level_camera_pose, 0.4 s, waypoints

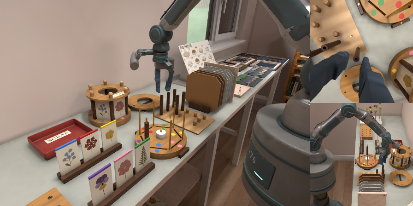R 28 350 890, 0 100 -1, -99 0 -16, 27. Base. Camera 496, 1 43 90, 100 -2 0
R507587473500600499401500484027 B500500500

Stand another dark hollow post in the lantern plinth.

R508601474500600500401500484027
